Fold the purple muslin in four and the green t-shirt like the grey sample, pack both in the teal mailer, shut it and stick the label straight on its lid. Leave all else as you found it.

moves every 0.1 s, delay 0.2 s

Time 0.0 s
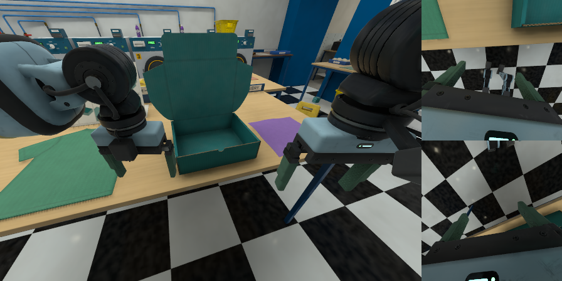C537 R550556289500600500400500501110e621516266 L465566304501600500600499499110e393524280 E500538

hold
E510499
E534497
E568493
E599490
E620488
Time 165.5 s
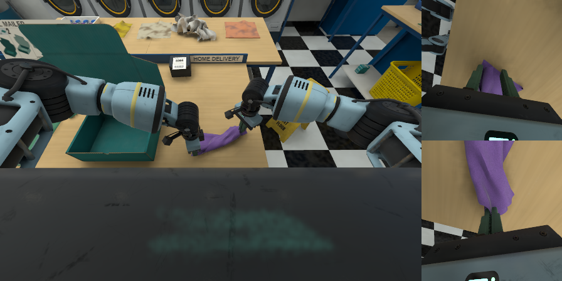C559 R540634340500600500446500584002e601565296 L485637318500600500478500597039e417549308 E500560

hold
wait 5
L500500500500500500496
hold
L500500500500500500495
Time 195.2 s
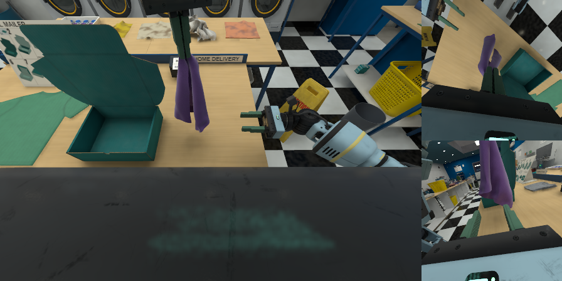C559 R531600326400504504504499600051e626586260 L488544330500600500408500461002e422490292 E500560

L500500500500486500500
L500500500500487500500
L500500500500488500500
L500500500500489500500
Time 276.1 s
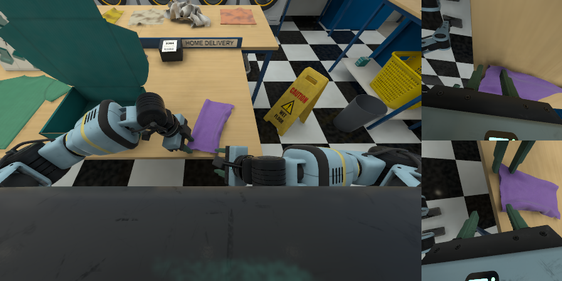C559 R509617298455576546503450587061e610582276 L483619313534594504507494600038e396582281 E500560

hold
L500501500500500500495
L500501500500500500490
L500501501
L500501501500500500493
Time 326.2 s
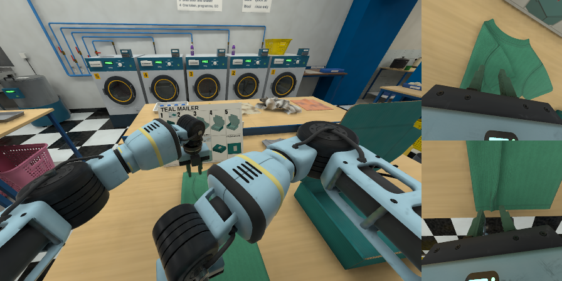C534 R494610270500600500594500533033e559546308 L485610349500600500594500533031e435558291 E492535

hold
B499496496
B499489489
B498482481
B497476475
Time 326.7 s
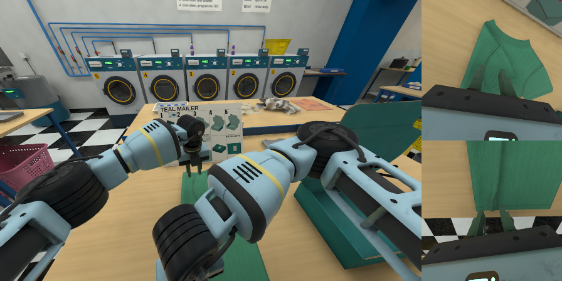C534 R494610270500600500595500533033e560546308 L485610349500600500594500533031e436558291 E492535

B496471470
B496468467
B496467466
B496469467
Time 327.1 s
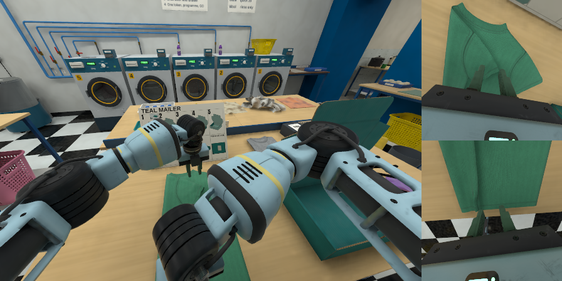C534 R494610270500600500595500533033e560546308 L485610349500600500594500533031e436558290 E492535

B497472471
B498477476
B498484483
B499491490
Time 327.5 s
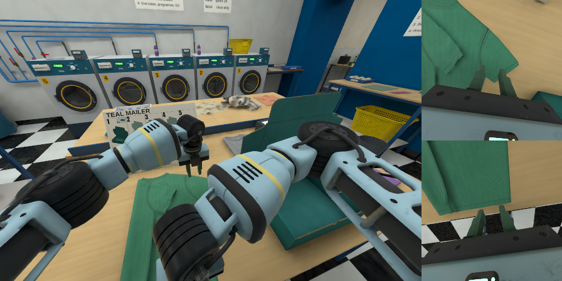C534 R493610270499600500594501533033e561546308 L485610349499600500594500533031e437558291 E492535

hold
hold
hold
hold
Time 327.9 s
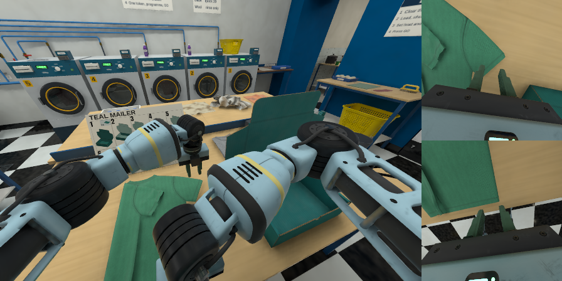C534 R493610270499600500594501533033e559546308 L485610349499600500594501533031e435558291 E492535

hold
hold
hold
R500506500 L500506501
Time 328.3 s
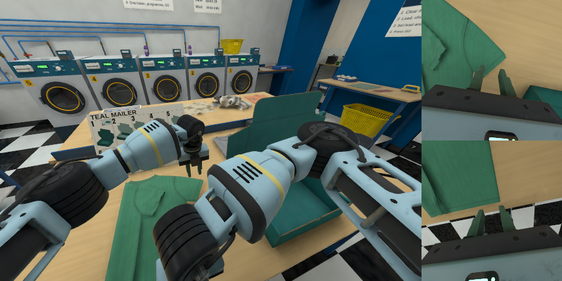C534 R493610270500600500595500533033e559546308 L485610349500600500594500533031e435558291 E492535

R500512500 L501512502
R501517500 L501518503
R501520500 L501521504
R500524499 L501524503
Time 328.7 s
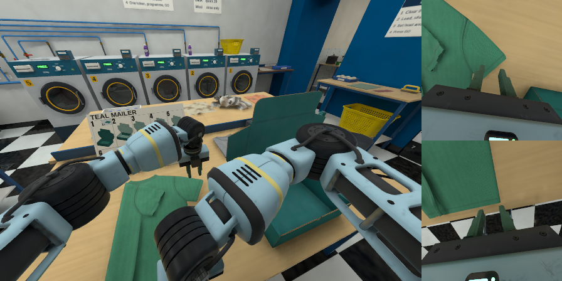C534 R493612270500600500595500533033e559547308 L485612349500600500594500533031e436559290 E492535

R500524500 L501523502
R500522500 L500520501
R500517500 L500516501
R500513500 L500512500
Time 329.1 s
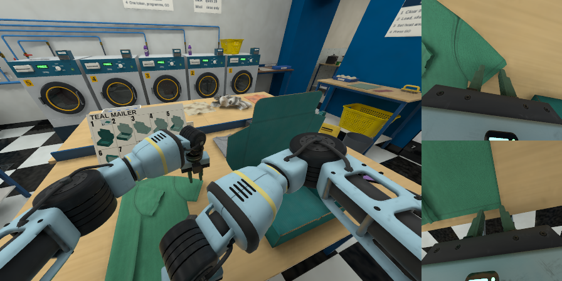C534 R494622270500600500594500533033e559554308 L486622351500600500594500533031e439564290 E492535

R500509500 L500508500
R500505500 L500504501
hold
L500500500
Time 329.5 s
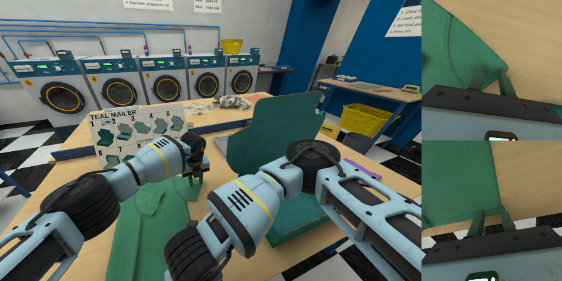C534 R494628270500600500594500533033e559558307 L486628351500600500594500533031e440566289 E492535

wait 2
R500501500 L500501500
R500502500 L500503500
R500503500 L500504500
R500503500 L500503500
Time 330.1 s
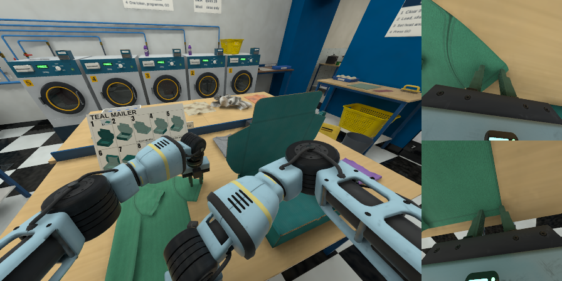C534 R494629270500600500594500533033e559558308 L486628351500600500594500533031e440566289 E492535

R500503500 L500504500
hold
hold
R500503501500500500495 L499504500499500500497
hold
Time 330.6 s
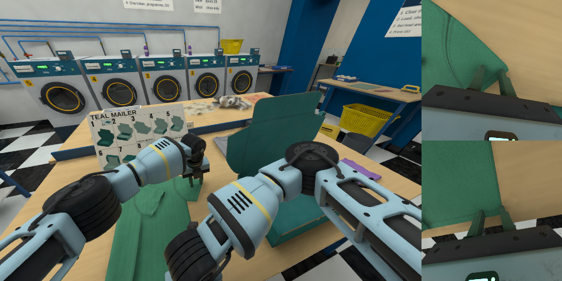C534 R494629270500600500594500533033e559558308 L486629351500600501594500533031e441567289 E492535

L500503500
R501502501
R501502501500500499496 L499503500500500500496
hold
